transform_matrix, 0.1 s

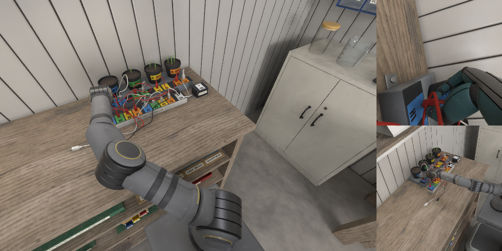R 715 126 67, 38 -38 -84, 89 39 23, 8, tips 12 25 104, 14 54 105, 5 36 60. Base. Head -30 49. Camera 7 120 569, 57 -34 -75, -51 -86 0
matrix: -0.239 0.892 0.383 0.715 0.841 0.387 -0.377 0.126 -0.485 0.232 -0.843 0.067; gripper: 0.008; thumb: 0.012 0.025 0.104; index: 0.014 0.054 0.105; middle: 0.005 0.036 0.060
base: 0.000 0.000 0.000
head: -0.532 0.849

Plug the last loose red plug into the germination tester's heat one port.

matrix: -0.161 0.961 0.225 0.717 0.980 0.183 -0.082 0.124 -0.120 0.207 -0.971 0.074; gripper: 0.013; thumb: 0.013 0.022 0.104; index: 0.013 0.056 0.105; middle: 0.005 0.036 0.062
